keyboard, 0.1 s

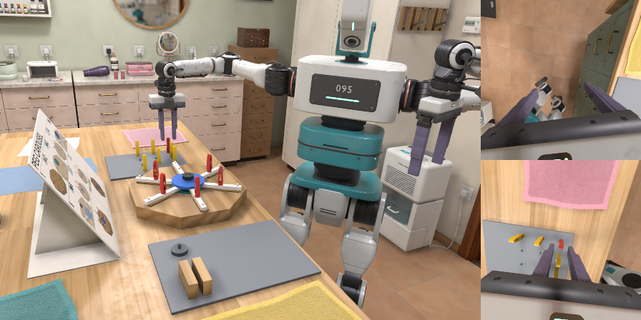R -259 485 1381, 1 100 0, 91 -1 41, 34. L 468 335 833, 0 100 0, -76 0 -65, 115. Base. Camera 1442, 2 38 92, 100 -5 0

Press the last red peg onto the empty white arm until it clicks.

R> f6
